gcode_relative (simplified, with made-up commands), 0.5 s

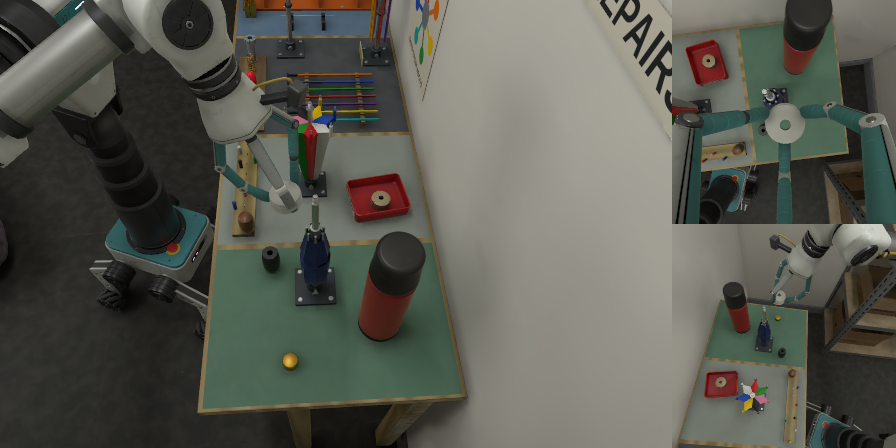R 615 -259 375, 30 7 -95, -25 -96 -15, 41, tips 0 -25 198, 24 14 199, -24 15 199. Base. Camera 788 -625 911, -13 53 -84, 95 30 4

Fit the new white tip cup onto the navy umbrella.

G91 G1 X20.8 Y23.5 Z-30.6 A-1.1 B3.3 C0.5 S26.4
